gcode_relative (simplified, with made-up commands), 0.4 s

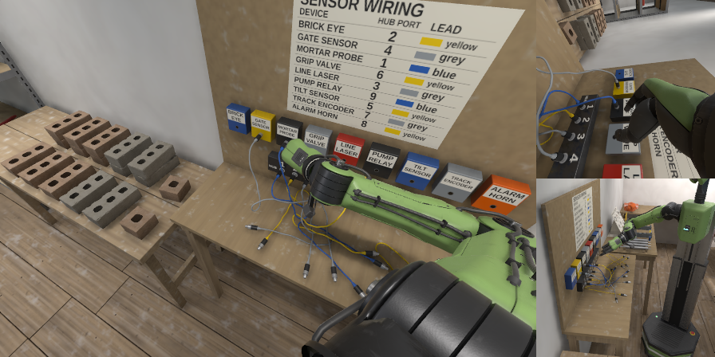R 489 -413 1103, 41 -66 -63, 91 32 25, 26, tips 14 19 124, 15 75 125, 6 44 74, -10 40 66. Base. Head -34 46. Camera 116 -46 1554, 58 -39 -72, -56 -83 0

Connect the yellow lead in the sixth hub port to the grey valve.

G91 G1 X-14.5 Y-1.4 Z-4.6 A1.5 B1.4 C-3.0 S18.5
M100 (thumb) 0.5 5.6 -0.3
M100 (index) 0.1 -4.7 0.0
